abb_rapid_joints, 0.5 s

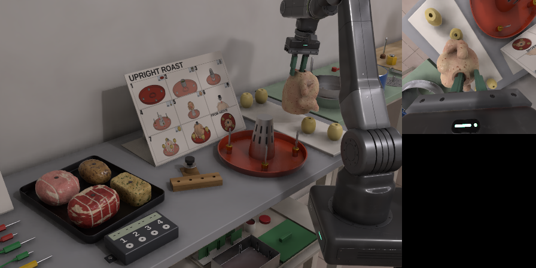R joints 76 39 63 5 77 1, 156 -572 208, 9 2 -100, 97 21 9, 24. Torso joints 502. Camera 485 1053 763, 0 -89 -45, -100 -2 2
MoveAbsJ [75.9,39.4,63.3,5.1,77.0,0.7], vmax, fine, tool0;
g_MoveTo 23.7;
Set_torso [502.1];

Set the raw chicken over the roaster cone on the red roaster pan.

MoveAbsJ [70.5,26.6,73.1,4.2,78.4,25.5], vmax, fine, tool0;
g_MoveTo 9.2;
